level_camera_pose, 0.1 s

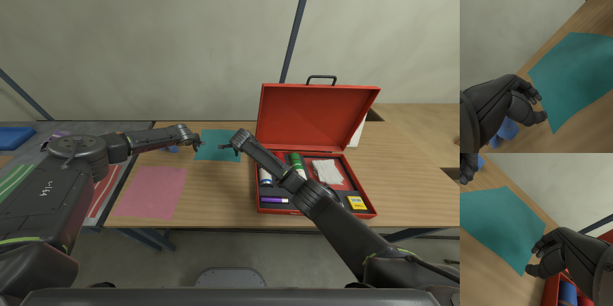R 34 566 500, 0 100 1, 5 -1 100, 23, tips 13 21 105, 18 57 105, 3 57 105, -10 57 102, -23 59 92. L -166 571 532, 0 100 1, -5 1 -100, 22, tips 13 -22 104, 18 -56 105, 4 -57 105, -10 -57 102, -23 -59 92. Base. Head 0 49. Camera 636, 0 75 66, 100 0 0
R509641375500600501505499600023t500500500i500500500m500500500r500500500l500500500 L458643383500600501495501400022t500500500i500500500m500500500r500500500l500500500 B500500500 E500500

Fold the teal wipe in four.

R508646380500600501505499600023m500501501r500501500 L459647386500600501495501400022t500501500 E501500
